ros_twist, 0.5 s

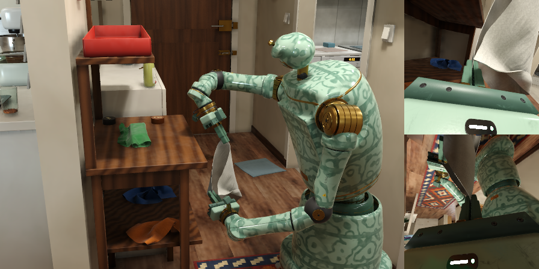R 465 -92 786, -43 34 -84, -63 -78 1, 2. L 523 -63 573, 28 -93 24, -96 -29 -1, 2. Base. Camera 848 1419 1324, -18 -93 -31, -98 19 0

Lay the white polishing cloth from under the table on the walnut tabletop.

right_twist: {linear: {x: 0.003, y: 0.001, z: -0.006}, angular: {x: -0.03, y: -0.11, z: 0.26}}
right_gripper: {position: 0.001}
left_twist: {linear: {x: -0.007, y: 0.027, z: 0.006}, angular: {x: 0.17, y: 0.01, z: 0.00}}
left_gripper: {position: 0.000}
cmd_vel: {linear: {x: 0.000, y: 0.000}, angular: {z: 0.000}}
